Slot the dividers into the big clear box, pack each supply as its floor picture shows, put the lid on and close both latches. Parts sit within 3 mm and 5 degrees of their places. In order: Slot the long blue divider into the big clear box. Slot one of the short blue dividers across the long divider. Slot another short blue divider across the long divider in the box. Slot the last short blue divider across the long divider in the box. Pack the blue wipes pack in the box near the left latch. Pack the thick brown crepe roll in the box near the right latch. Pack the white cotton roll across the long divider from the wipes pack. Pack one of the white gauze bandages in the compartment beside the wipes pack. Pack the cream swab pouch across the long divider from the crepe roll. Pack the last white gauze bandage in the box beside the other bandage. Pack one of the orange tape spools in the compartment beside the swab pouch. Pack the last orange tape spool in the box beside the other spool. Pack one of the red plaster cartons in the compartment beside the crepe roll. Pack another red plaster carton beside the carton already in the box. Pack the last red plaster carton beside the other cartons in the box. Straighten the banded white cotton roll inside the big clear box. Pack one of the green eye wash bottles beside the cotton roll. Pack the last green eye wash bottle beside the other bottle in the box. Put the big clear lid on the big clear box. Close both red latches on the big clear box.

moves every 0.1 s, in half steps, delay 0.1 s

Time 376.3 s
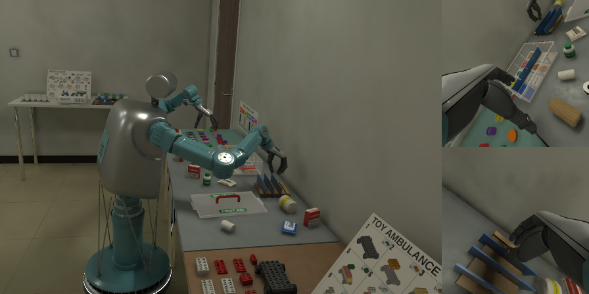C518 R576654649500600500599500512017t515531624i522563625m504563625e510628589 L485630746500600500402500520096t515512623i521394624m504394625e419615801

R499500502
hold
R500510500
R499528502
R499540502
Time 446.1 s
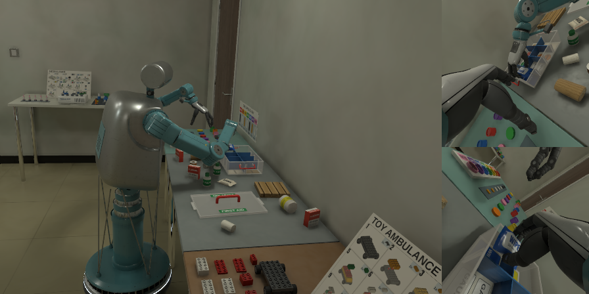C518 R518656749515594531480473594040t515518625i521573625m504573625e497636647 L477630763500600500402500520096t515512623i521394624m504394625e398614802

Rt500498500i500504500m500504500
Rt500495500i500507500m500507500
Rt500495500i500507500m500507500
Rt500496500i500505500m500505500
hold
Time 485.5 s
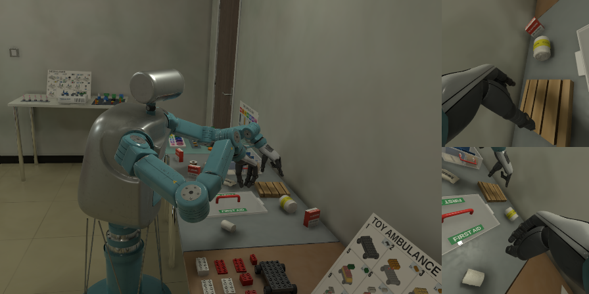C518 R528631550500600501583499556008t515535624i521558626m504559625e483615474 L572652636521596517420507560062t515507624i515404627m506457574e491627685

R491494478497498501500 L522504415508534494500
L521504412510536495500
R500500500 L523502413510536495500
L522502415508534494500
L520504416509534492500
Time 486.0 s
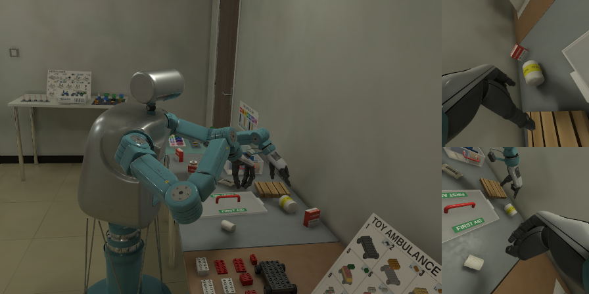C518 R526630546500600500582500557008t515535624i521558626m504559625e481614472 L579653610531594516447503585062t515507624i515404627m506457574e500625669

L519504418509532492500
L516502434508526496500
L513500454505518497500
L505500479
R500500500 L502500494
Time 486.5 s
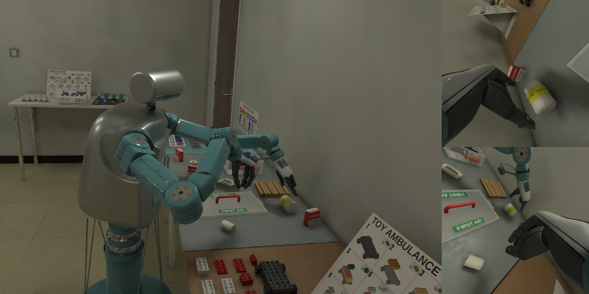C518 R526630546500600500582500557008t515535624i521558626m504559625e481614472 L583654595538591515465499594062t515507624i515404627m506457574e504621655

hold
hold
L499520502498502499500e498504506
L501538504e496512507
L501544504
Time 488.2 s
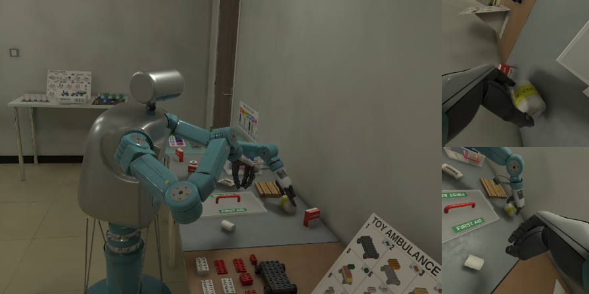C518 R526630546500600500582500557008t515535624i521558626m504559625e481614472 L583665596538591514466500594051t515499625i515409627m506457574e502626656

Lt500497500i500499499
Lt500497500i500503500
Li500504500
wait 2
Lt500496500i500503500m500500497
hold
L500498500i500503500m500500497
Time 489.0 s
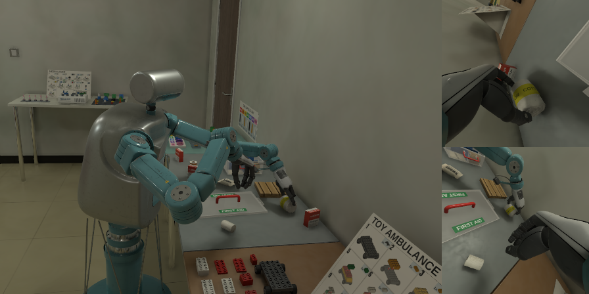C518 R526630546500600500582500557008t515535624i521558626m504559625e481614472 L583665596538591514466500594045t515494625i515412625m506457572e502626656

L499488504500498500500t500496500i500504500m500500497
L496476511500496500500
L490470537500490500500
L485470564500482500500t500496500i500504500m500500499
L480472586500476500500i500503500
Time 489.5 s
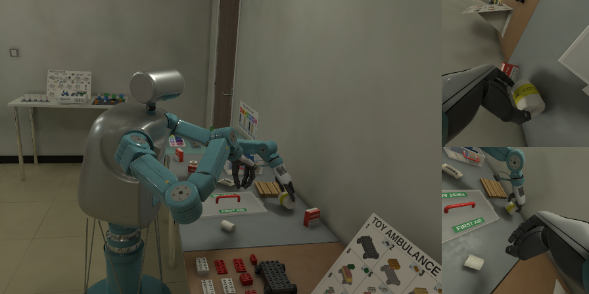C518 R526630546500600500582500557008t515535624i521558626m504559625e481614472 L581660601538591516461500592042t515492624i515414625m506456569e501625663

L476472595500474500500t500497500
L475474601500474500500m500500501
L474476603502474501500t500498500i500501500
L474478603501472503500t500499500m500500502
L475478601499472502500m500500502
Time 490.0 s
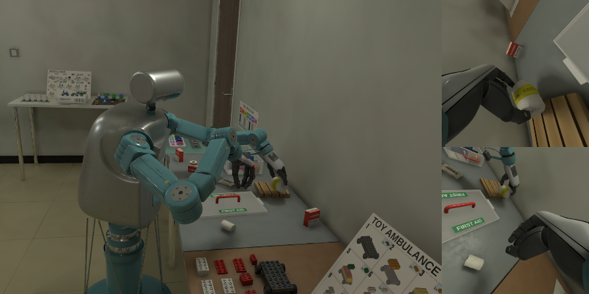C518 R526630546500600500582500557008t515535624i521558626m504559625e481614472 L575653628533591525440500580041t515491624i515414625m506456569e493625683

L476480602500474500500m500500502e461486565
L476480604500474500500i500501500m500500502
L474482603502472501500
L474482603502472501500
L476482604499474502500
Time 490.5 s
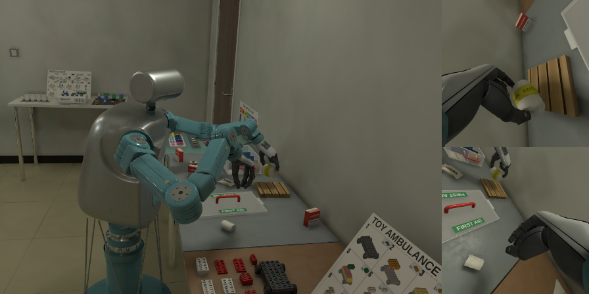C518 R526630546500600500582500557008t515535624i521558626m504559625e481614472 L567648655526591532422501562041t515492624i515414625m506457572e481622700

L474484603499474502500m500500501
L474484603500472500500
L476484604500472500500
L476484604502474501500t500499500
L476486604502474501500
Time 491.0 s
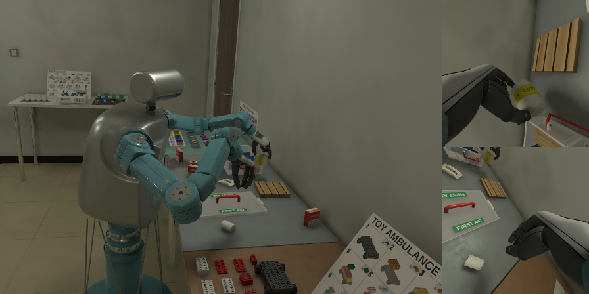C518 R526630546500600500582500557008t515535624i521558626m504559625e481614472 L560643683517591537409500541042t515492624i515414625m506457573e469617711

L473486605500472500500
L473488605500472500500
L476488604500474500500e463470523
L476490604500474500500
L475490606502472501500
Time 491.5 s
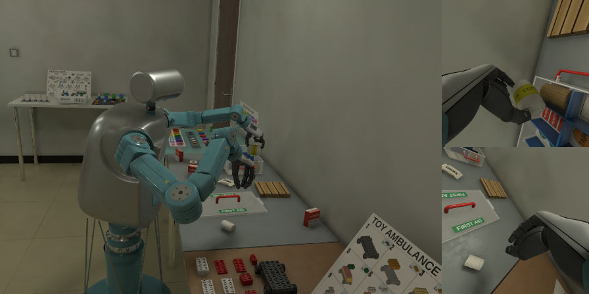C518 R526630546500600500582500557008t515535624i521558626m504559625e481614472 L552640714506591540401500515042t515492624i515414625m506457573e458610718

L475490606502472501500
L475494606500472500500
L475498606500474500500
L474502603500474500500
L476506595502474501500
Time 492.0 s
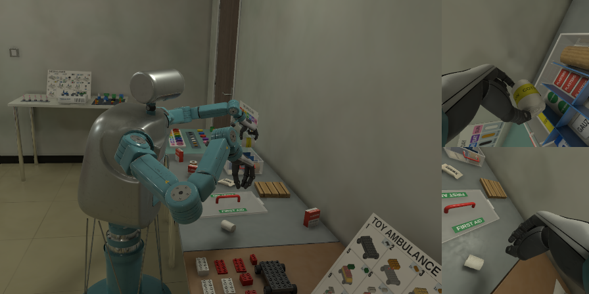C518 R526630546500600500582500557008t515535624i521558626m504559625e481614472 L546638739497591540400500492042t515492624i515414625m506457573e452607720

L482514572502480501500
L491522546500486500500
L495516521
L498506506
L499500502
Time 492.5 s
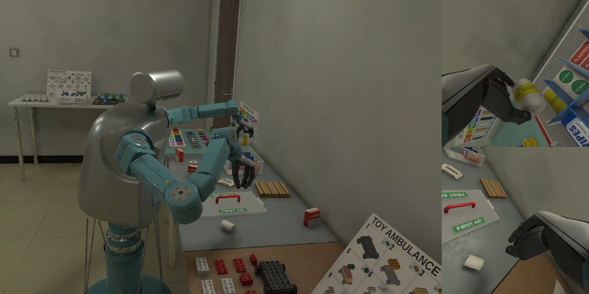C518 R526630546500600500582500557008t515535624i521558626m504559625e481614472 L542642753491591540402500479042t515492624i515414625m506457573e452607720

hold
hold
hold
hold
hold
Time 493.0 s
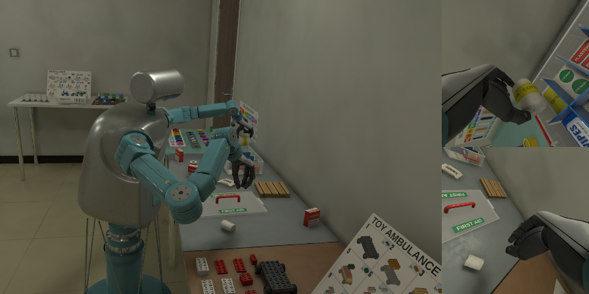C518 R526630546500600500582500557008t515535624i521558626m504559625e481614472 L542642754491591540402500479042t515492624i515414625m506457573e452607720

hold
L499514497
L499530497
L498540499
L500542500
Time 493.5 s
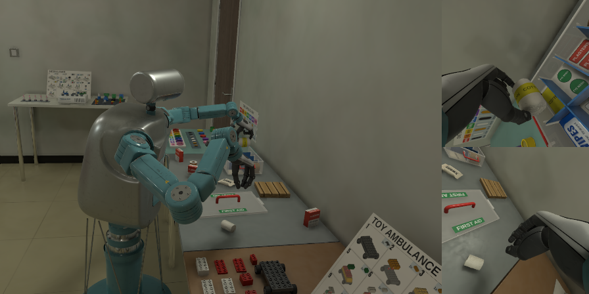C518 R526630546500600500582500557008t515535624i521558626m504559625e481614472 L542647753491591540402500479042t515492624i515414625m506457573e451608720

L500540500
L500536500501500498500
L498528499504500489500
L496518499505500479500
L494514500505500472500
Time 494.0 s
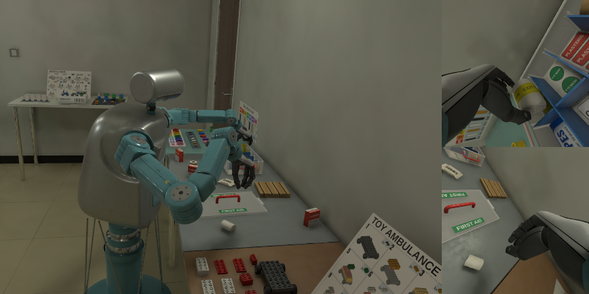C518 R526630546500600500582500557008t515535624i521558626m504559625e481614472 L542656753499591542403508479042t515492624i515414625m506457573e447608721

L494512500505500472500
L496508499502500482500
hold
L502500501501500498500
hold
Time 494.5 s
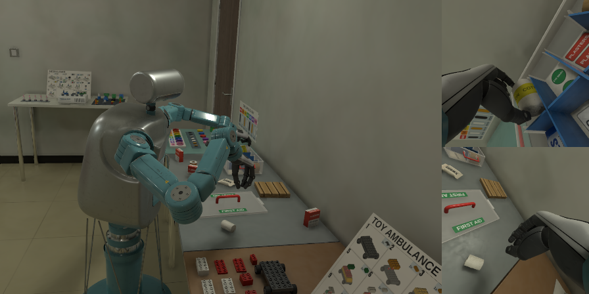C518 R526630546500600500582500557008t515535624i521558626m504559625e481614472 L542657753511589544405522479042t515492624i515414625m506457573e442604722

hold
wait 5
Lt500499500i500500501
Lt500504500i500496500m500500501
Lt500508500i500492500
Lt500509500i500492500
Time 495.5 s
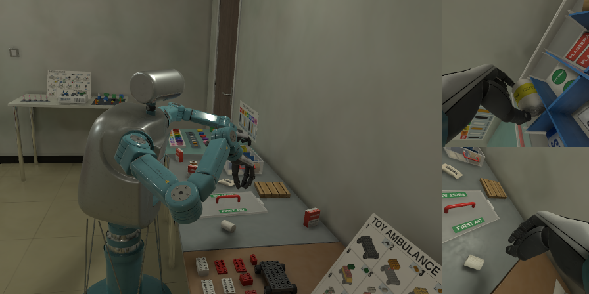C518 R526630546500600500582500557008t515535624i521558626m504559625e481614472 L542657753511589544405522479046t514495624i515411626m506457574e442605722

Lt501507500i500494500
hold
L498492499t500501500
L498474499
L500458500t500499500
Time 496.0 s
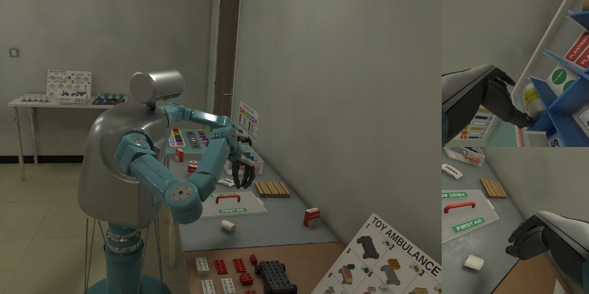C518 R526630546500600500582500557008t515535624i521558626m504559625e481614472 L541656753511589544405522479058t515503624i515404626m506457574e442604722

L501454498
L500464500
hold
L500496500
hold
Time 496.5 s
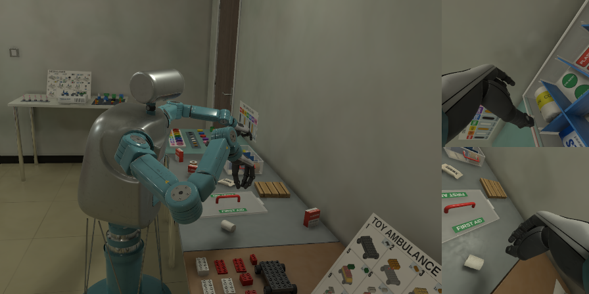C518 R526630546500600500582500557008t515535624i521558626m504559625e481614472 L542648753511589544405522479057t515502624i515404626m506457574e441602722

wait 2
L501502498497502503500t500497500i500503500
L501504496494502504500t500491500i500508500
L503504497492502504500t500488500i500511500
L501504496492502504500t500489500i500511500
L502504494492502506500t500489500i500511500
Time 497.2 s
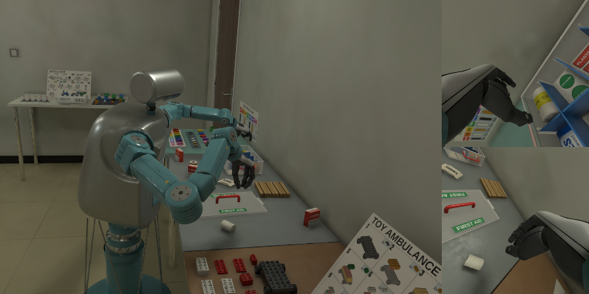C518 R526630546500600500582500557008t515535624i521558626m504559625e481614472 L542649752509591539404518480041t515491625i515415626m506457574e442603722

L502506494492502506500t500490500i500511500
L501506496492502504500t500490500i500511500
L501506496494502504500t500491500i500513500
L501504496494502506500t500491500i500506500
L501504496492502506500t500499500i500503500
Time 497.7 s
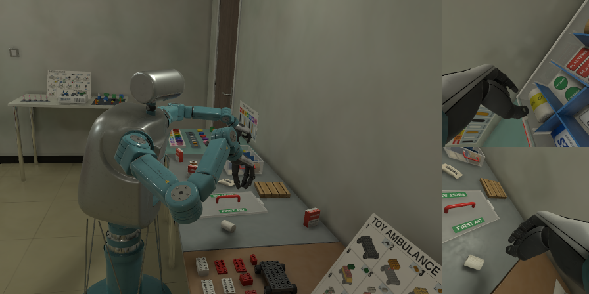C518 R526630546500600500582500557008t515535624i521558626m504559625e481614472 L542650751505594534403513481020t515478625i515431626m506457574e444605722

L501504496492502504500t501497499i501506499
L501506496492502504500t500498500i500503500
L501506496492502504500i500503499
L501506496492502506500t500493499i500506498m500500499
L501506496494502506500t500499500i499500500m500500501
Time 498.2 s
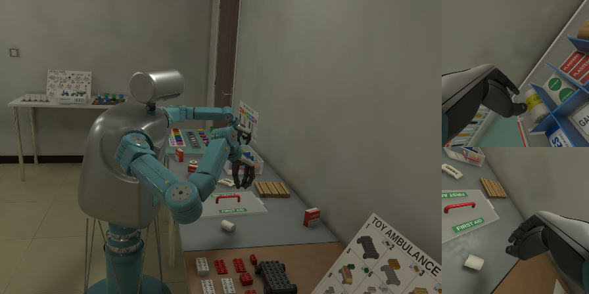C518 R526630546500600500582500557008t515535624i521558626m504559625e481614472 L542652749501597526402506482012t515473624i515436625m506457574e447607721

L503506499494502504500t500499500i500498501
L501508498492502504500m500500501
L500506500492502504500
L502506501494502504500
L502506501494500504500
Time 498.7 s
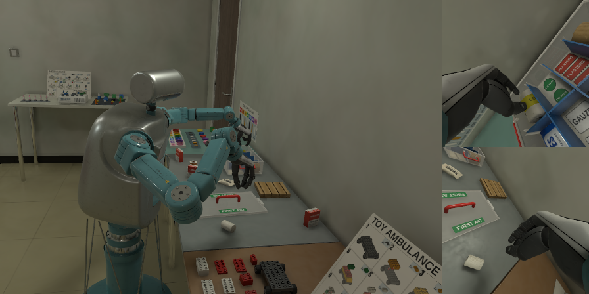C518 R526630546500600500582500557008t515535624i521558626m504559625e481614472 L542653749498598520401501484012t515472624i515435626m507457575e450609720

hold
L500500500500500500500
hold
hold
L498516499
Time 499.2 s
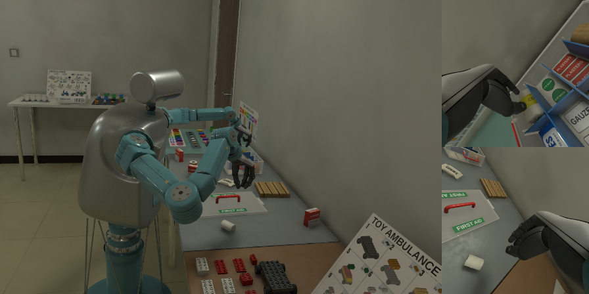C518 R526630546500600500582500557008t515535624i521558626m504559625e481614472 L542654749497598519401500483012t515472624i515435626m507457575e450609720

L498532499
L498534499
L500528500
L500524500
L500518500e500498500
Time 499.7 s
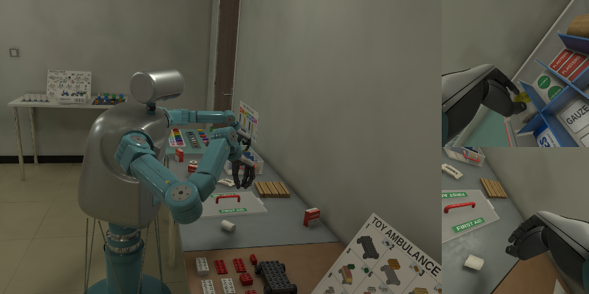C518 R526630546500600500582500557008t515535624i521558626m504559625e481614472 L542661749497598519401500483012t515472624i515435626m507457575e450611720

L499510502
L497502501
L492502499500498500500
L487502500
L491502501500498500500
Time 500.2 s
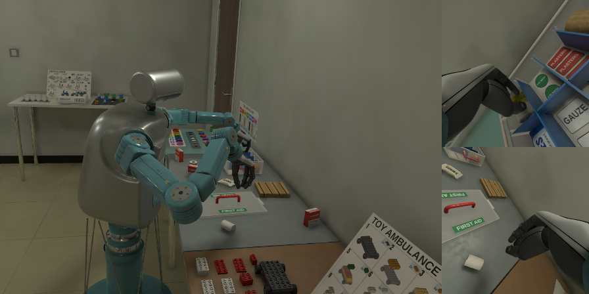C518 R526630546500600500582500557008t515535624i521558626m504559625e481614472 L541662749497598519402501483011t515472624i515435626m507457575e448609720

Li499499499
L506502502499498502500
L511502504
L517500506500498500500
L515500505t500497499i500501500m500500499
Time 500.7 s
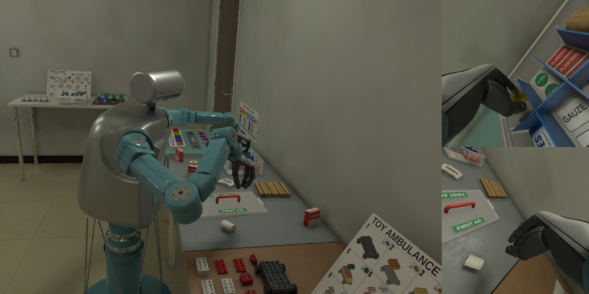C518 R526630546500600500582500557008t515535624i521558626m504559625e481614472 L542662749496598519402500481012t515472624i515434625m507457575e451611720

L510502501500498500500t500496499i501502500m500500497
L504502501
L496500501m500500497
L487500500500498500500m500500497
L483502501500496500500m500500497
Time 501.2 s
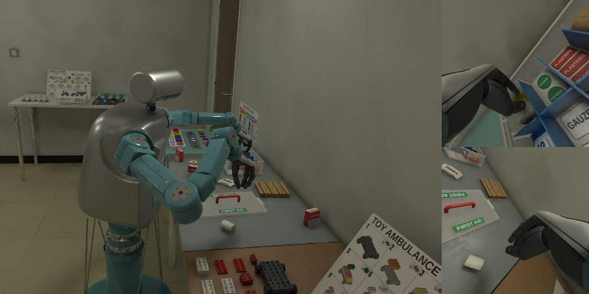C518 R526630546500600500582500557008t515535624i521558626m504559625e481614472 L543662750496598519402500480008t515469624i516436625m507456571e451611720

L485502501
L492502499t500499500
L498502499
L509502503t500499500
L518500504
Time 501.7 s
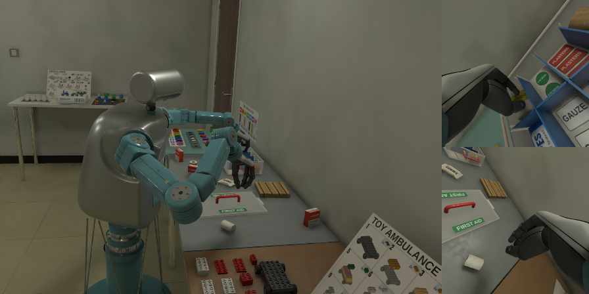C518 R526630546500600500582500557008t515535624i521558626m504559625e481614472 L541662750496598519402500478007t515468623i516436625m507456569e450610720

L514500503
hold
L500490500t500501500i500499500m500500501
L500476500
L500460500i499498501m500500502
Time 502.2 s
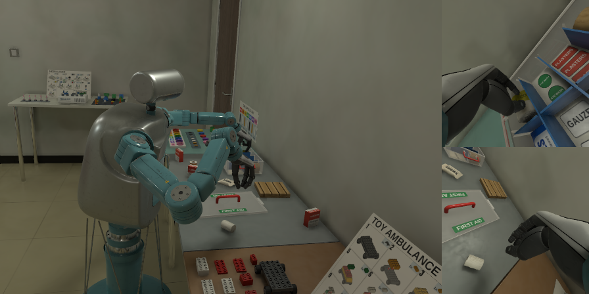C518 R526630546500600500582500557008t515535624i521558626m504559625e481614472 L543661750496598519402500478007t515468623i516436625m507457569e452611719

L502448501t500504501m500500502
L500452500m500500502
L500466500m499500502
L500482500m499500502
Lm500500502
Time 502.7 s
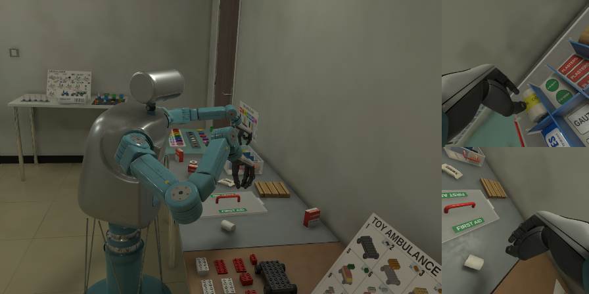C518 R526630546500600500582500557008t515535624i521558626m504559625e481614472 L543650750496598519402500478012t515472624i515434626m506457572e452609720

Lm500500502
hold
L500502500
L498508499491500497500
L498514499480500496500
L497518501475500494500
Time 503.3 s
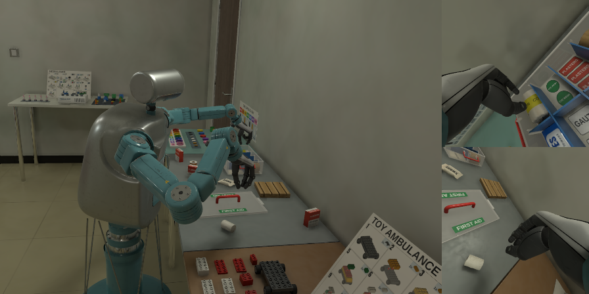C518 R526630546500600500582500557008t515535624i521558626m504559625e481614472 L543651750497599512402500478012t515472624i515434626m506457574e452609720

L499520502477500494500
L497528501484500497500
L500534500494500498500
L500534500
L500530500
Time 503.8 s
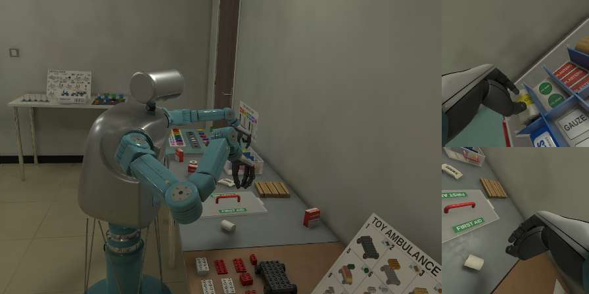C518 R526630546500600500582500557008t515535624i521558626m504559625e481614472 L543659750501600500402501478012t515472624i515434626m506457574e452611719

L500524500
L500516500
L500510500
hold
L503502503
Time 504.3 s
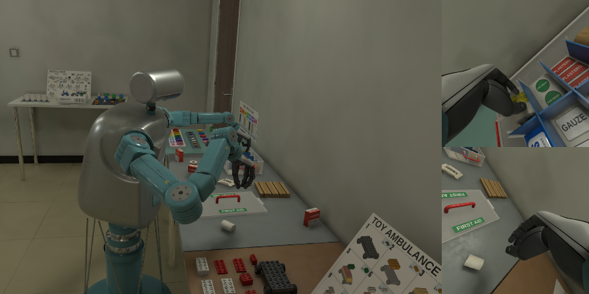C518 R526630546500600500582500557008t515535624i521558626m504559625e481614472 L543662749501600500402501478012t515472624i515434626m506457574e452613719

L509502505
hold
hold
L494500500
L487500500
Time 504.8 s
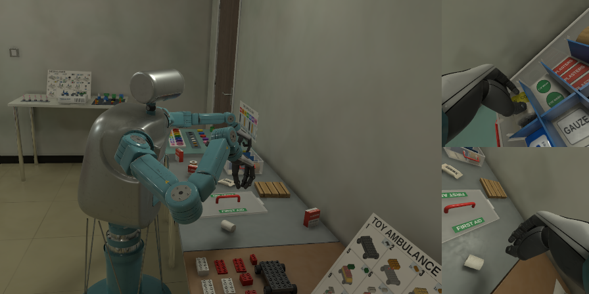C518 R526630546500600500582500557008t515535624i521558626m504559625e481614472 L543662750500600500402500478012t515472624i515434625m506457574e453613718

L484500499t499500500
L484502497
L490502499500502500500
hold
L505502504
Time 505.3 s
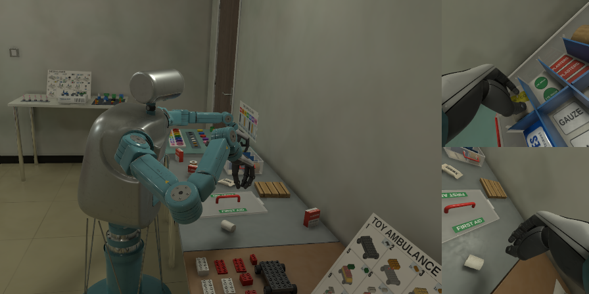C518 R526630546500600500582500557008t515535624i521558626m504559625e481614472 L540662749501600501402501479012t515472624i515434626m506457574e450611720

L513502504
L517500506i500501499
L515502505
L509502503
L504500501
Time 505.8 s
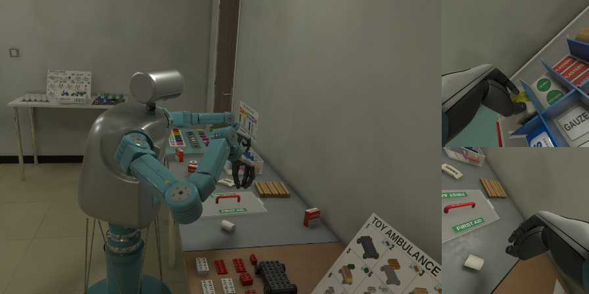C518 R526630546500600500582500557008t515535624i521558626m504559625e481614472 L544663751500600500402500479011t515472624i515435625m506457574e454614718

L494500500
L486502497t500499500i499499501
L484502499
L485502499
L490500499t501500500
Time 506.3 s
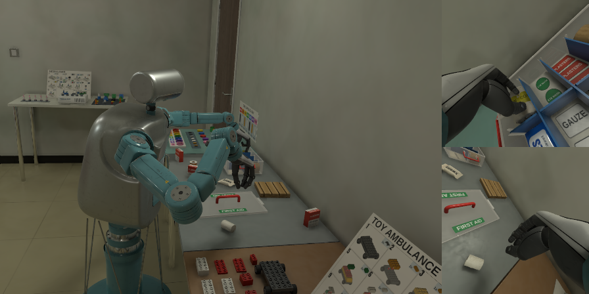C518 R526630546500600500582500557008t515535624i521558626m504559625e481614472 L541662750501600501402501479011t515472624i515434626m506457574e451612720

L498502499
L509500503
L518502504t500501500i500501500
L514502503
L506500502
